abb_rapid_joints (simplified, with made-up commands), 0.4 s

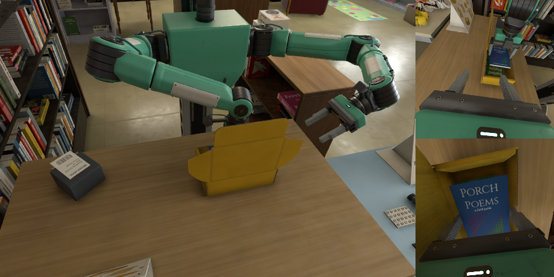R joints 113 18 -113 102 -71 71 -13, 531 -13 107, 0 0 -100, -100 0 0, 104. L joints 98 59 -92 93 145 -64 -67, 613 213 237, 0 -85 -53, -100 0 -1, 70. Torso joints 510. Base. Camera 1120 -268 750, -71 20 -67, 25 97 3
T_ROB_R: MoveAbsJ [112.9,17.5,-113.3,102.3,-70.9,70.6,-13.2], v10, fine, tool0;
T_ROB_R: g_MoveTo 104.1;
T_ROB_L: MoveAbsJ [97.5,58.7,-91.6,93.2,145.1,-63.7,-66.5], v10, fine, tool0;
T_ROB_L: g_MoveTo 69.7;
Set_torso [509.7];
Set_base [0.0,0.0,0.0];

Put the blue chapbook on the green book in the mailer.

T_ROB_R: MoveAbsJ [108.3,15.3,-115.7,100.9,-75.4,66.8,-11.3], v150, fine, tool0;
T_ROB_R: g_MoveTo 94.9;
T_ROB_L: MoveAbsJ [97.5,58.7,-91.6,93.3,145.1,-63.6,-66.5], v10, fine, tool0;
Set_base [0.1,0.1,0.0];
